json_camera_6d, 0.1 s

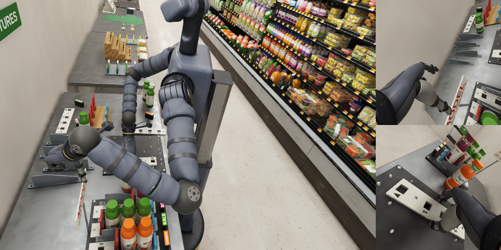R -290 186 1194, -17 79 58, 20 61 -77, 52, tips 15 13 124, 23 80 125, 6 80 125, -11 43 56, -22 42 51. L -372 145 732, -16 80 58, 88 38 -28, 96, tips 15 12 123, 23 -106 124, 6 -106 125, -10 -40 66, -21 -39 59. Base. Camera 921, 16 -79 -59
{"right": {"position": [-0.290, 0.186, 1.194], "rotation": [0.965, 0.008, 0.262, 0.203, 0.607, -0.768], "gripper": 0.052, "thumb": [0.015, 0.013, 0.124], "index": [0.023, 0.080, 0.125], "middle": [0.006, 0.080, 0.125], "ring": [-0.011, 0.043, 0.056], "little": [-0.022, 0.042, 0.051]}, "left": {"position": [-0.372, 0.145, 0.732], "rotation": [0.439, -0.473, 0.764, 0.885, 0.376, -0.276], "gripper": 0.096, "thumb": [0.015, 0.012, 0.123], "index": [0.023, -0.106, 0.124], "middle": [0.006, -0.106, 0.125], "ring": [-0.010, -0.040, 0.066], "little": [-0.021, -0.039, 0.059]}, "base": [0.000, 0.000, 0.000]}

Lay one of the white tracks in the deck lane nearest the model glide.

{"right": {"position": [-0.291, 0.187, 1.196], "rotation": [0.965, 0.008, 0.261, 0.202, 0.609, -0.767], "gripper": 0.057, "thumb": [0.015, 0.011, 0.124], "index": [0.023, 0.084, 0.125], "middle": [0.006, 0.084, 0.125], "ring": [-0.011, 0.043, 0.055], "little": [-0.022, 0.042, 0.051]}, "left": {"position": [-0.372, 0.145, 0.732], "rotation": [0.439, -0.474, 0.764, 0.885, 0.375, -0.276], "gripper": 0.096, "thumb": [0.015, 0.012, 0.123], "index": [0.023, -0.106, 0.124], "middle": [0.006, -0.106, 0.125], "ring": [-0.010, -0.040, 0.067], "little": [-0.021, -0.039, 0.059]}, "base": [0.000, 0.000, 0.000]}
